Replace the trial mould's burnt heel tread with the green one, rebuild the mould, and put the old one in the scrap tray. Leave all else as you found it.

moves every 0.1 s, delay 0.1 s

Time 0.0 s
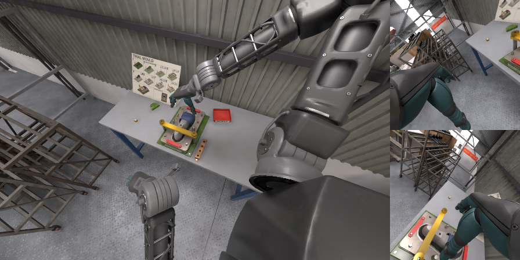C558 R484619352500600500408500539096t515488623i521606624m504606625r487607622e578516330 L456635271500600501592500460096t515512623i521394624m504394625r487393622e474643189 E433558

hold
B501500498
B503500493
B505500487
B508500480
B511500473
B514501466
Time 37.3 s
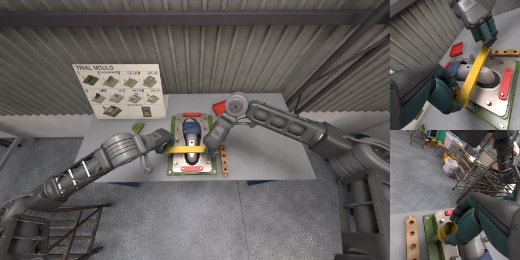C563 R518636295501600501432501426037t516514626i524565625m506567626r490543556e606586268 L469634295500600500441500419023t514474624i524436625m506436625r490457556e376613236 E500563

R491502484t502503498r500499506 Lt502478493m500509496
R498502482t504504499m500504500r500499505 Lt502476492i497513496m500511496
R506502484t507506500i499502500r500499505 Lt502473491i497514495m500512495
R513503486t509505500r500499504 Lt502471490i497515495
R518504493t510500501r500499503 Lt502472490m500513494
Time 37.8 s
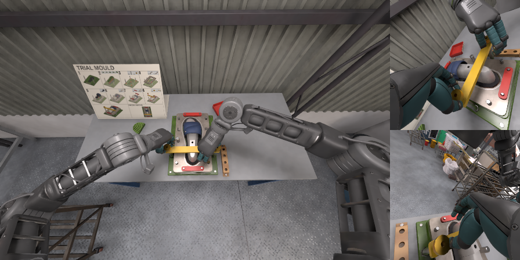C563 R513636288500600501433500426043t509519623i524577625m506577625r490541563e606586268 L469634295501600500441500419023t515473624i524436626m506435625r490457556e377613236 E500563

R519503501t508495501
R515503509t505491502r500500501
R510503514t500489502
R503502515t497491501
R496501514t495494501
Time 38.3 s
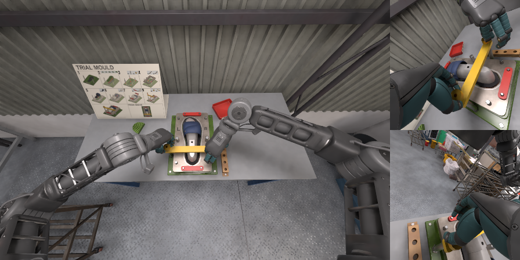C563 R521636289500600500432501426044t522518624i523577625m506577625r490540566e611586265 L469634295500600500441500419023t515473624i524436625m507435625r490457556e376613236 E500563

R490501511t494497500
R486501506t493501500
R485501498t495504500e490499507
R487501492t497507500e493498505
R493502487t500508500e500499500
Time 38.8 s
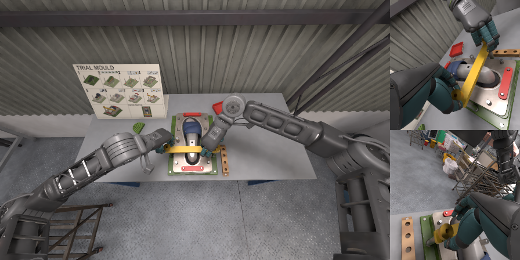C563 R515636294500600500433500426054t513509624i523577625m506577625r490540566e605586269 L469634295500600500441500419023t515473624i524436625m507435625r490457556e376613236 E500563

R498502483t503509500
R505502484t505508500
R512503487t508505500
R517503493t509500501
R519503500t509494501
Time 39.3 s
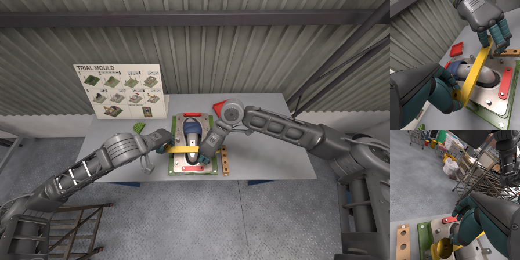C563 R515636287500600501433501426038t510524623i523577625m506577625r490540566e608586267 L469634295501600500441500419023t515473624i524436626m507435625r490457556e377613236 E500563

R516502509t506490501
R511502514t501488501
R503501516t498489501
R496501515t495492501
R490501510t494497500
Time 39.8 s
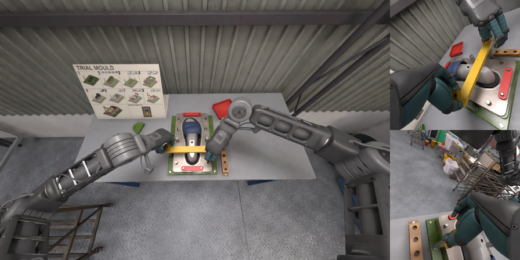C563 R521637291500600500432500426047t521515624i523577625m506577625r490540566e610586265 L469634295500600500441500419023t515473624i524436625m507435625r490457556e376613236 E500563

R486501505t494501500
R485501499t495504500
R487501492t497506500e494497505
R492501486t500508500
R498501484t503508500
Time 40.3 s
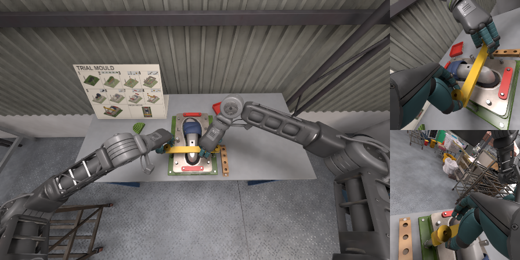C563 R514637292501600500433501426052t510510624i523577625m506577625r490540566e605586269 L469634295500600500441500419023t515473624i524436625m507435625r490457556e377613236 E500563

R506502484t506508500
R512501487t508505500
R517501493t510499500
R518502501t508494501
R515502509t505490501
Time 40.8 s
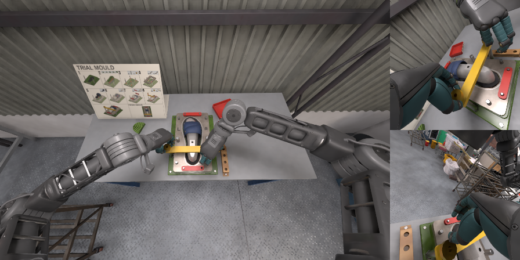C563 R516636286500600500433501426036t515526623i523577625m506577625r490540566e609585267 L469634295500600500441500419023t515473624i524436625m507435625r490457556e377613237 E500563

R511501514t501488501
R503501516t497490500
R498500516t495494500i500499500m500499500
R501499514t494499500
R507498512t495502500
